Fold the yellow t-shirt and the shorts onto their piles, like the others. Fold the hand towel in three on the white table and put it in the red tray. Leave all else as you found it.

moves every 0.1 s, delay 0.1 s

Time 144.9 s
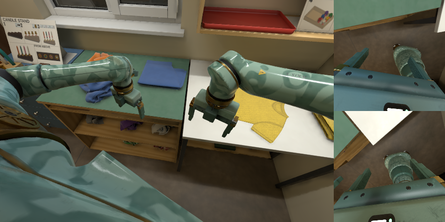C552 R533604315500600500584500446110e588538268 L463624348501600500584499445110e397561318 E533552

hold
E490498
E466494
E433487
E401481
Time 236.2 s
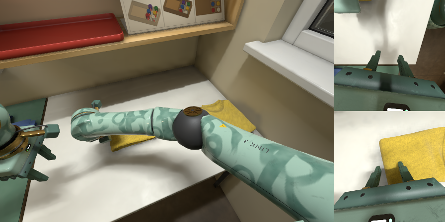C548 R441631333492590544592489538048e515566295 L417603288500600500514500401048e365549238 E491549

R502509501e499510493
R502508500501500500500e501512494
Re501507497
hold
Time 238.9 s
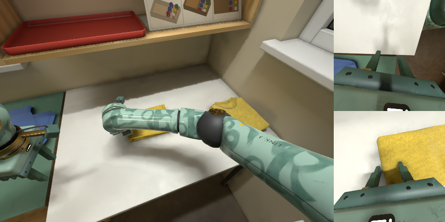C548 R459635344495589544593488535048e532574301 L417604288500600500514500401048e366549238 E491549

R519500510e516497508 B494515505
R518500510500501500500e515497508 B494514505
R517499508500502500500 B494513505
R517500508 B494512505
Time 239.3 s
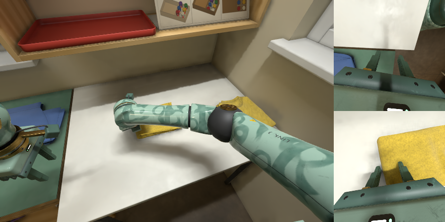C548 R467635348495589545593488534048e539573304 L417604288500600500514500401048e366549239 E491549

R515500507 L500499500 B495511505
R513500506 B496510504
R510500505500501500500 B496509503
R508500504 B497507503
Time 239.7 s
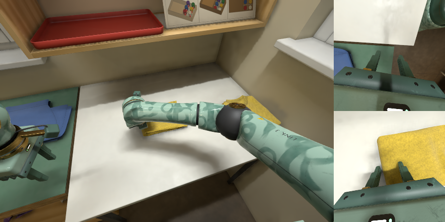C548 R473635351496589545594488533048e544573306 L417604288500600500514500401048e365549238 E491549

R507500503 B498505502
R505500502 B499503501
hold
hold
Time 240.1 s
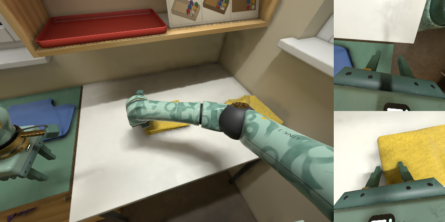C548 R475635352496589545594488532048e546573306 L417604288500600500514500401048e365549238 E491549

hold
R500501500
R500502501
R500502501
R500502501
R500502501
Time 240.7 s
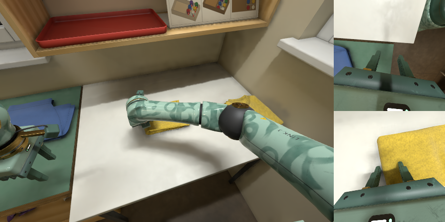C548 R475636353496589545594488532048e546573306 L417604288500600500514500401048e365549238 E491549

R500502501
hold
R501502500500500500493
hold
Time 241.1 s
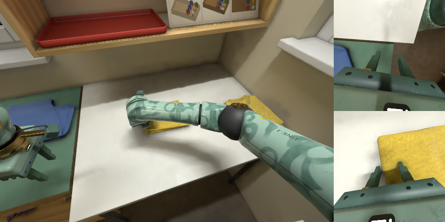C548 R475636353496589545594488532048e545574306 L417604288500600500514500401048e365549238 E491549

R502502500500500501494
R503502500
R503502501499500500495
R503503501499500500500
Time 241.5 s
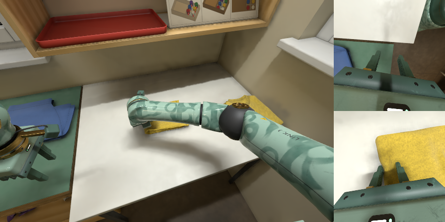C548 R476636353496589545594488532035e546574306 L417604288500600500514500401048e365549238 E491549

R503503501499500500494
R504503501
R504503501500500501493
R504503501
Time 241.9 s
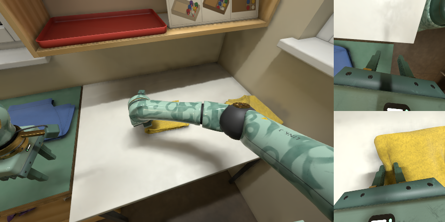C548 R477636354496589545594488532025e546574306 L417604288500600500514500401048e365549238 E491549

R503503500499500500494
R504503500
R504504500500500500493
R504504501500501500493
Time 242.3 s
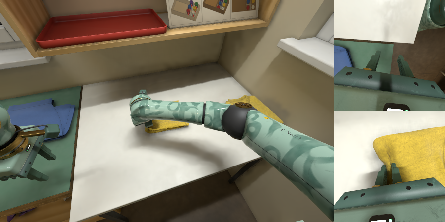C548 R478636354496589545594488533014e548574306 L417604288500600500514500401048e365549238 E491549

R504504501499501500495
R503504500499500500495
hold
hold
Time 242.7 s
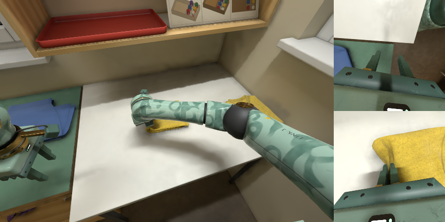C548 R479636354496589545594488532007e549574307 L417604288500600500514500401048e365549238 E491549

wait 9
R503503500
R504500500
R504495500
R505488500
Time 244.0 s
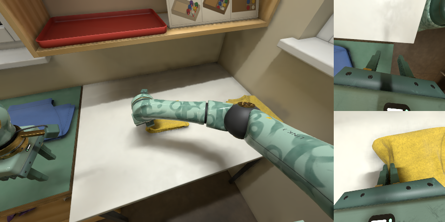C548 R480635354496589545594488532007e550573307 L417604288500600500514500401048e365549238 E491549

R506482500
R508477500
R509474501499501500500
R510473501499501501500
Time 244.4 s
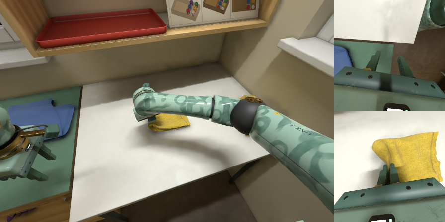C548 R483626354496589544594488532007e554570309 L417603288500600500514500401048e365549238 E491549

R510473502499500503500
R511474502498500504500
R512475502498500503500
R512475502499500503500
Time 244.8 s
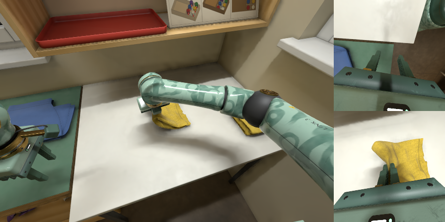C548 R487614355492590543594493532007e562565311 L417603288500600500514500401048e365549238 E491549

R513475502499501503500
R514475503499501504500
R514476502498500504500e518486503
R514476502499501502500
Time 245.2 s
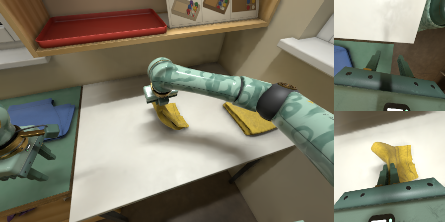C548 R492605356488590542595498532007e567562312 L417604288500600500514500401048e365549238 E491549

R514476501499503501500
R516476501499504501500
R517476500500504500500
R517476499500504500500
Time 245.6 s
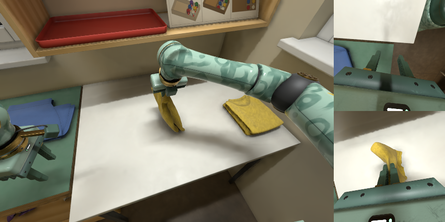C548 R500594357488590542596500528007e575554313 L417603288500600500514500401048e365549238 E491549

R517477499500504500500
R518477498500504500500
R518478498500504500500
R517480498499504500500
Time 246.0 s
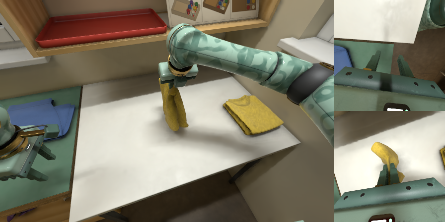C548 R507584356490590543598500522007e581548312 L417603288500600500514500401048e365549238 E491549

R515483498499503500500
R512487498
R507491498500501500500
R504495499
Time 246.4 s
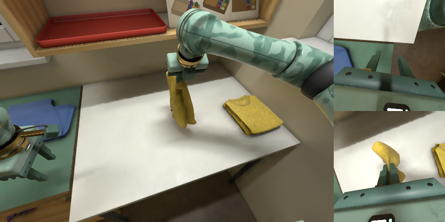C548 R512579355491590542598500520007e585545312 L417603288500600500514500401048e365549238 E491549

R502498500500501499500
hold
hold
hold
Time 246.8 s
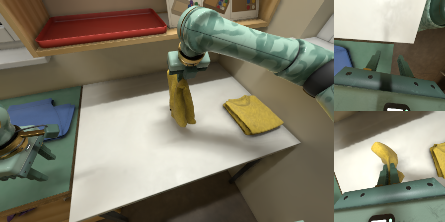C548 R513578355492590542598499519007e585544311 L417603288500600500514500401048e365549238 E491549

hold
R499499499
hold
hold
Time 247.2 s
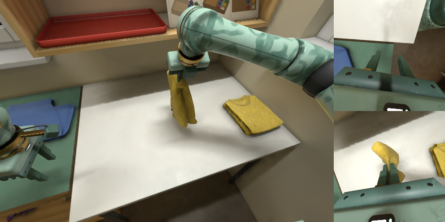C548 R512578355492590542598499519007e585544312 L417603288500600500514500401048e365549238 E491549

R500500499
hold
hold
hold
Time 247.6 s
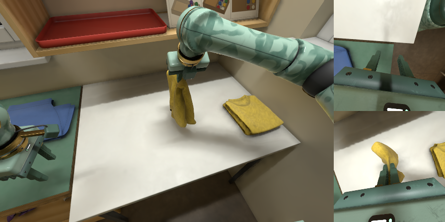C548 R512578355492590542598499519007e585544312 L417603288500600500514500401048e365549238 E491549

hold
hold
hold
hold
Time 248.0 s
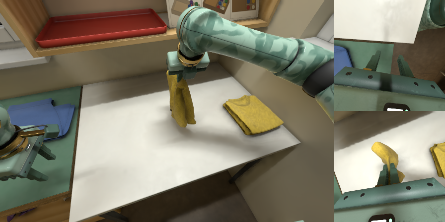C548 R512578355492590542598499519007e585544312 L417603288500600500514500401048e365549238 E491549

hold
hold
hold
hold
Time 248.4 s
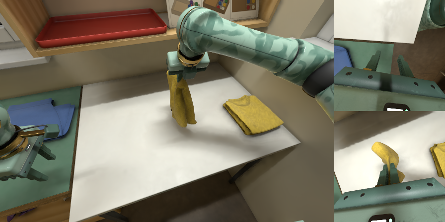C548 R512578355492590542598499519007e585544312 L417603288500600500514500401048e365549238 E491549

hold
hold
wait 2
B498500497
B493501485
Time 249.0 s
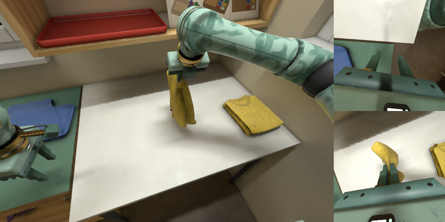C548 R512578355492590542598499519007e585544312 L417603288500600500514500401048e365549238 E491549

B485501467
B478502452
B474502446
B475502448
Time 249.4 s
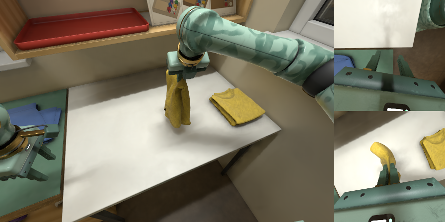C548 R512578355492590542598499519007e582544315 L417603288500600500514500401048e364549236 E491549

B481501460
B490501478
hold
hold
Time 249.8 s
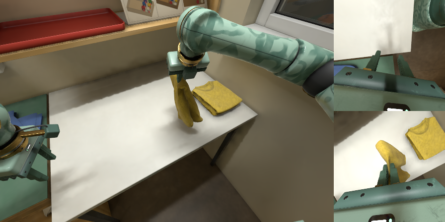C548 R512578355492590542598500519007e584544312 L417603288500600500514500401048e364549238 E491549

hold
hold
R503498502501502501500
R504498506501504501500
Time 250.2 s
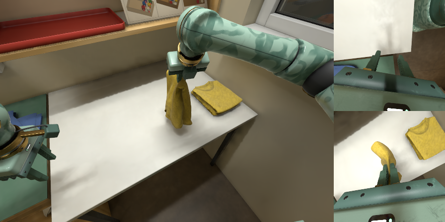C548 R512578355492590543598500519007e585544312 L417603288500600500514500401048e365549238 E491549

R507497511501507502500
R510495514502509502500
R513495517503511503500
R514495519504513503500
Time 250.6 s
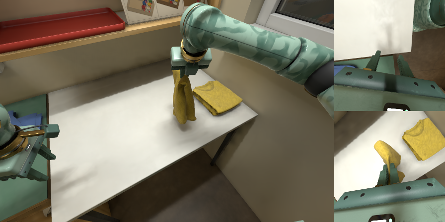C548 R517577362495589546600503506007e586543311 L417603288500600500514500401048e365549238 E491549

R515495520504513503500
R515494520504513504500
R515495520504513504500
R515495520503513503500
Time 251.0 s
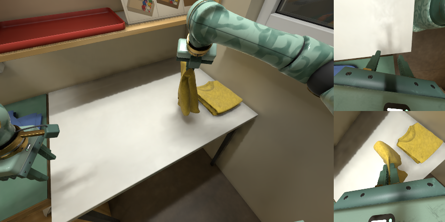C548 R522575369499586550599508489007e587543311 L417603288500600500514500401048e365549238 E491549

R514496520503513503500
R514496520504513503500
R515497520504513504500
R515497520504513504500
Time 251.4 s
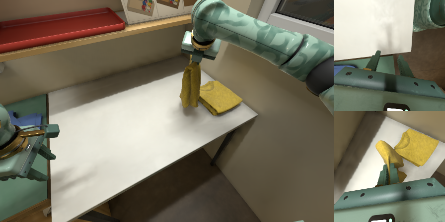C548 R528574378505584554595513471006e586542311 L417603288500600500514500401048e365549238 E491549

R515498520504513504500
R514499519503513504500
R514499519503513505500
R514499520504512506500
